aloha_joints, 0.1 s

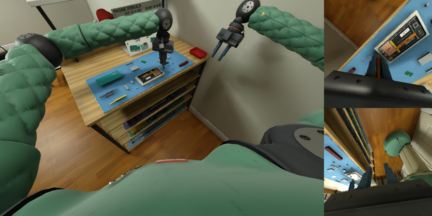R joints 62 78 -54 111 -63 95 -80, 614 -455 157, -20 46 -86, -91 -41 0, 34. L joints 88 12 -86 95 88 -93 -130, 722 -174 102, 0 -1 -100, 53 85 0, 12. Torso joints 578. Base. Camera 131 -23 504, 54 -13 -83, -24 -97 0
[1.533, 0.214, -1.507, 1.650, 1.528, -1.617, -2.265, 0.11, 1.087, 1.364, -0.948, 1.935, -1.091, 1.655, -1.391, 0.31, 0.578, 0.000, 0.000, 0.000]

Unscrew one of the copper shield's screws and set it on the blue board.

[1.528, 0.272, -1.503, 1.722, 1.530, -1.621, -2.505, 0.00, 1.087, 1.364, -0.949, 1.934, -1.091, 1.656, -1.393, 0.31, 0.578, 0.000, 0.000, 0.000]
